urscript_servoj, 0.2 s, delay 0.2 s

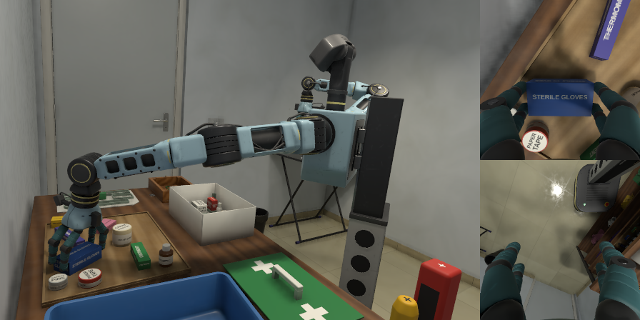R joints 45 133 -22 127 -49 94 103, 263 -393 328, 0 0 -100, 0 100 0, 112, tips 19 -66 131, 19 66 131, -19 66 131, -19 -66 131. L joints 80 65 -100 42 -75 65 -109, 503 624 41, 17 1 -98, 12 -99 1, 95, tips 19 56 131, 19 -55 131, -19 -55 131, -19 56 131. Torso joints 654. Base. Camera -146 1064 439, 44 -88 -19, -88 -47 8
servoj([0.7784, 2.3204, -0.3876, 2.2139, -0.8471, 1.6428, 1.8057]) # right
rq_move(0) # right
set_thumb([0.019, -0.066, 0.131]) # right
set_index([0.019, 0.066, 0.131]) # right
set_middle([-0.019, 0.066, 0.131]) # right
set_ring([-0.019, -0.066, 0.131]) # right
servoj([1.4036, 1.1354, -1.7456, 0.7254, -1.3044, 1.1378, -1.9062]) # left
rq_move(39) # left
set_thumb([0.019, 0.056, 0.131]) # left
set_index([0.019, -0.055, 0.131]) # left
set_middle([-0.019, -0.055, 0.131]) # left
set_ring([-0.019, 0.056, 0.131]) # left
set_torso([0.654])
set_base([0.000, 0.000, 0.0000])

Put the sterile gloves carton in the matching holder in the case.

servoj([0.7798, 2.3209, -0.3891, 2.2143, -0.8472, 1.6428, 1.8049]) # right
servoj([1.4549, 1.1690, -1.7462, 0.7814, -1.3414, 1.1738, -1.8749]) # left
rq_move(87) # left
set_thumb([0.019, 0.036, 0.133]) # left
set_index([0.019, -0.025, 0.132]) # left
set_middle([-0.019, -0.026, 0.132]) # left
set_ring([-0.019, 0.027, 0.132]) # left
